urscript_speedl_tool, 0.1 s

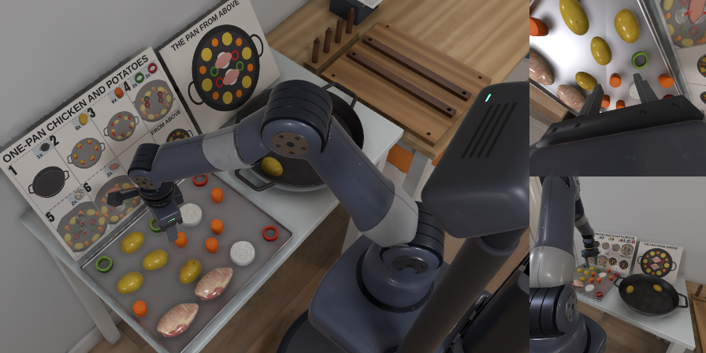R -203 1121 629, 0 100 1, -50 -1 87, 57. Base. Camera 2072, 1 83 56, 100 -1 0

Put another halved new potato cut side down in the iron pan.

speedl(in_tool([0.156, -0.066, 0.059, -0.04, 0.04, -0.03]), a=5)
rq_move(123)
set_base([0.000, 0.000, 0.00])
